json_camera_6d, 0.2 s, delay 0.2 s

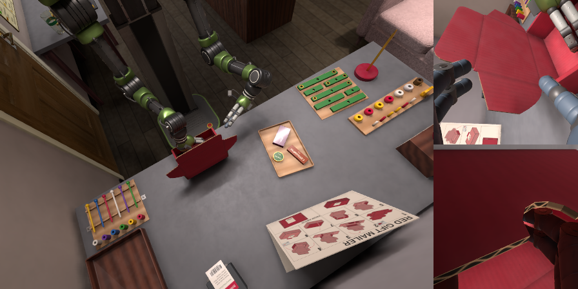R -71 31 1106, 68 32 66, 59 -78 -22, 21, tips 0 -18 145, 12 20 146, -12 20 147. L 49 -93 955, -59 81 -5, -1 5 100, 75, tips 0 47 145, 12 -45 147, -12 -46 146. Base. Camera 1813, -11 -41 -91
{"right": {"position": [-0.071, 0.031, 1.106], "rotation": [-0.442, -0.537, 0.718, 0.585, -0.780, -0.222], "gripper": 0.021, "thumb": [0.000, -0.018, 0.145], "index": [0.012, 0.020, 0.146], "middle": [-0.012, 0.020, 0.147]}, "left": {"position": [0.049, -0.093, 0.955], "rotation": [-0.808, -0.589, 0.021, -0.013, 0.054, 0.998], "gripper": 0.075, "thumb": [0.000, 0.047, 0.145], "index": [0.012, -0.045, 0.147], "middle": [-0.012, -0.046, 0.146]}, "base": [0.000, 0.000, 0.000]}

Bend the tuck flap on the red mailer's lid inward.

{"right": {"position": [-0.069, 0.033, 1.114], "rotation": [-0.445, -0.545, 0.711, 0.582, -0.779, -0.233], "gripper": 0.042, "thumb": [0.000, -0.039, 0.149], "index": [0.012, 0.020, 0.147], "middle": [-0.012, 0.020, 0.147]}, "left": {"position": [0.064, -0.073, 0.919], "rotation": [-0.747, -0.624, -0.227, -0.365, 0.101, 0.925], "gripper": 0.075, "thumb": [0.000, 0.047, 0.145], "index": [0.012, -0.046, 0.146], "middle": [-0.012, -0.046, 0.146]}, "base": [0.000, 0.000, 0.000]}
